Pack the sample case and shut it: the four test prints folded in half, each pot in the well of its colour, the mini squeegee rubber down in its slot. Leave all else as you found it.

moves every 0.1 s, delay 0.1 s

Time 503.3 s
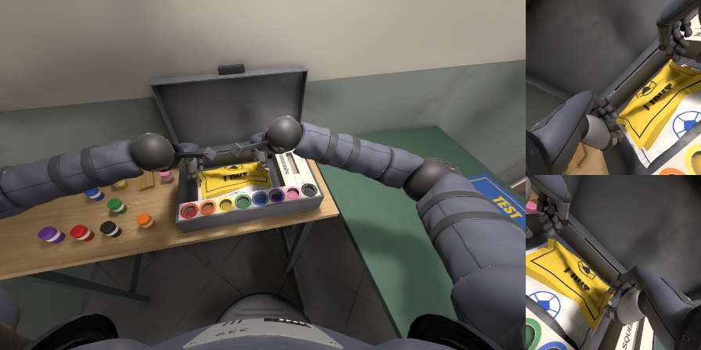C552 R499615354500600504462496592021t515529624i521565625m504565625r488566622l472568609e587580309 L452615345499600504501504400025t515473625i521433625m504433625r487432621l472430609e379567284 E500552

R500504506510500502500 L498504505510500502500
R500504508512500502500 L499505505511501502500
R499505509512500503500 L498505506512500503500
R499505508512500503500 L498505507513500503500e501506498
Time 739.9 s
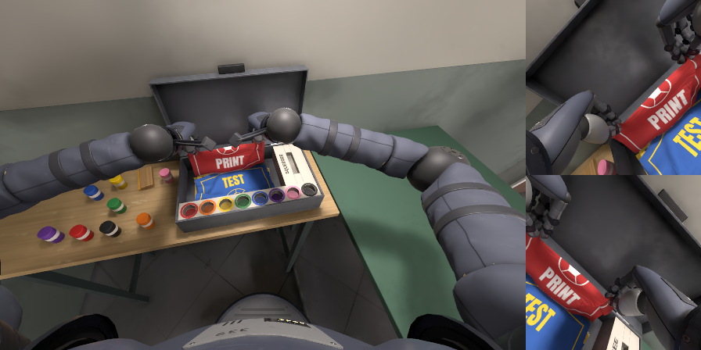C552 R497605368495597525463475589000t512546623i523553626m503556626r487547622l472549609e587573312 L450605358495597525500526403000t515461624i521448626m504452624r488453622l472451609e380567285 E500552

R501506495499500500500e503500499 L501506495499500500500
R502507493498500499500 L501508493498500500500
R503509491497500499500 L502509491497500500500e499499499
R503511489496500499500 L502510489497500499500
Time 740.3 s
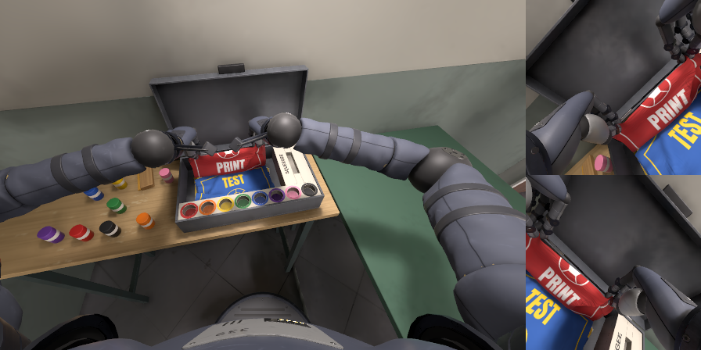C552 R497607365495597523463477590000t512546623i523553626m503556626r487547622l472549609e587573311 L450608356495597523500523403000t515461624i521448626m504452624r488453622l472451609e380568284 E500552

R503511488496500499500 L502510488496500499500
R503511488496500499500 L502511487495500499500
R503510488496500499500 L502511487496500500500
R503510487496500499500 L502511488496500500500
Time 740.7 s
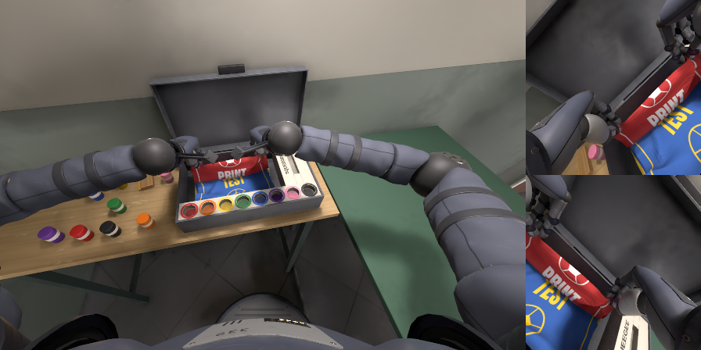C552 R499612360497598517462483591000t512546623i523553626m503556626r487547622l472549609e588576310 L452612350497598517500518402000t515461624i521448626m504452624r488453622l472451609e379569283 E500552

R503510487496500499500 L502510488496500499500
R503510487495500499500 L502510487495500499500
R503509487495499499500 L502509486495500499500
R503509487495500499500 L503509487495500499500
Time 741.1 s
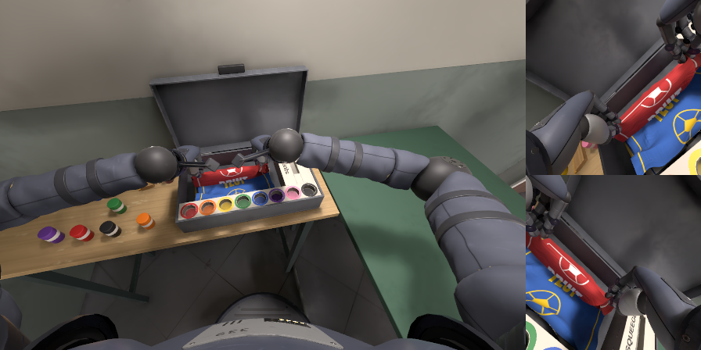C552 R500617353498599510462490592000t512546623i523553626m503556626r487547622l472549609e590578309 L453617344498599510500510401000t515461624i521448626m504452624r488453622l472451609e379571282 E500552

R503509487494500499500 L503509487495500499500
R503508487494500499500 L503509486494500499500
R503508487495500499500 L502508486494500499500
R503508487495500499500e503500499 L502508487494500499500
